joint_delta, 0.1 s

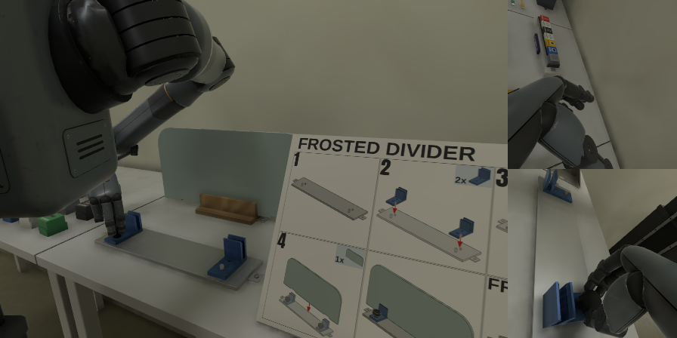R joints 86 24 -104 82 -61 87 39, 351 6 44, -1 0 -100, -89 -46 1, 23, tips 9 27 122, 25 65 124, 6 67 125, -13 42 58. L joints 34 70 -7 129 -122 74 -45, 538 125 374, 54 -75 -38, -63 -66 40, 96, tips 17 13 122, 29 -106 123, 6 -107 125, -18 -107 121. Torso joints 674. Base. Camera -322 -357 363, 96 6 -28, 4 -100 -5

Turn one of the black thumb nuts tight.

R501501503502502496506494t499500500i500501500m500501500r500499501 L496502503500502498499500 B500500500
